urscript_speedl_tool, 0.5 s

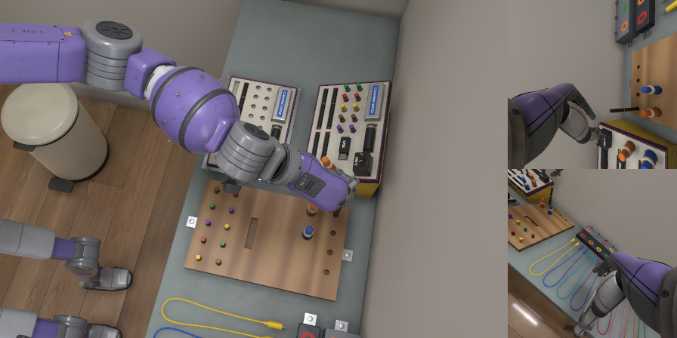R -215 785 -58, -10 99 0, 99 10 -7, 96, tips 15 -12 123, 21 106 124, 4 106 125, -13 107 122. L 137 769 286, 49 73 48, -69 -1 73, 9, tips 15 -30 124, 16 -64 126, 7 -43 75, -10 -41 66. Base. Camera 914, -1 93 37, 100 2 0

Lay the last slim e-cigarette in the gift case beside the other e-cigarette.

speedl(in_tool([0.000, 0.000, 0.000, 0.00, 0.00, 0.00]), a=5) # right
rq_move(0) # right
set_thumb([0.000, 0.000, 0.000]) # right
set_index([0.000, 0.000, 0.000]) # right
set_middle([0.000, 0.000, 0.000]) # right
set_ring([0.000, 0.000, 0.000]) # right
speedl(in_tool([0.100, -0.041, 0.090, 0.14, -0.36, 0.11]), a=5) # left
rq_move(231) # left
set_thumb([0.000, 0.000, 0.000]) # left
set_index([0.000, 0.000, 0.000]) # left
set_middle([0.000, 0.000, 0.000]) # left
set_ring([0.000, 0.000, 0.000]) # left
set_base([0.000, 0.000, 0.000])
